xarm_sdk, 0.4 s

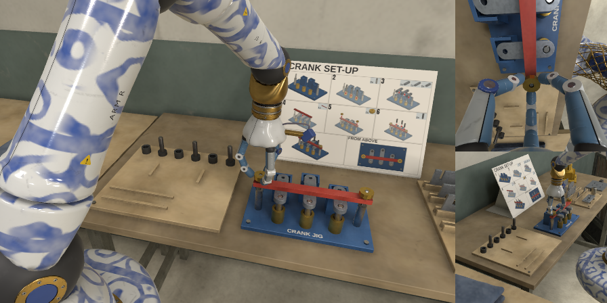R 468 -206 107, -1 1 -100, -85 53 1, 27, tips 0 -21 147, 19 11 147, -19 11 147. Base. Camera -106 -269 537, 81 20 -54, 24 -97 0
arm.set_servo_cartesian([468.3, -205.8, 106.5, 179.3, 0.1, -122.1])
arm.set_gripper_position(160)
arm.move_thumb(0.0, -20.6, 147.0)
arm.move_index(18.7, 11.0, 147.2)
arm.move_middle(-18.9, 11.1, 146.7)
base.move(0.0, 0.0, 0.0)

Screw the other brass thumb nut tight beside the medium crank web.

arm.set_servo_cartesian([468.3, -205.9, 106.8, 179.3, 0.1, -157.6])
arm.set_gripper_position(53)
arm.move_thumb(0.0, -7.7, 140.3)
arm.move_index(2.5, 1.7, 138.0)
arm.move_middle(-2.8, 1.8, 138.0)
base.move(0.0, 0.2, 0.0)
